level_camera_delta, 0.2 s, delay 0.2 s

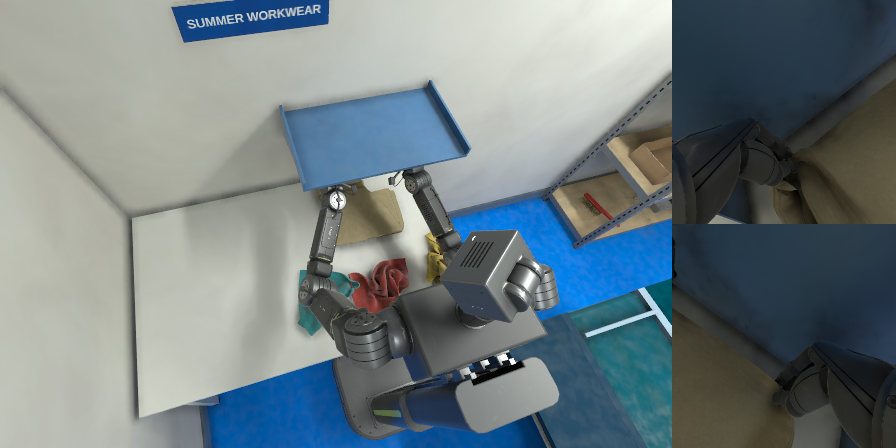R 228 916 842, -46 26 85, -12 -97 23, 1, tips 10 29 104, 17 43 106, 3 43 108, -12 40 103, -23 40 92. L 29 915 782, -14 26 96, 4 97 -26, 0, tips 17 -35 104, 19 -47 107, 3 -43 106, -9 -38 99, -23 -40 91. Base. Camera 1214, 5 88 47, 100 -6 0

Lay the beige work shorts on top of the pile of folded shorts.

R501512500497500498499t509542471i498473484m502481489r501498499l500500500 L499512499497499499500t503460470i495532482m502514491r500500500l500500501 B500500500
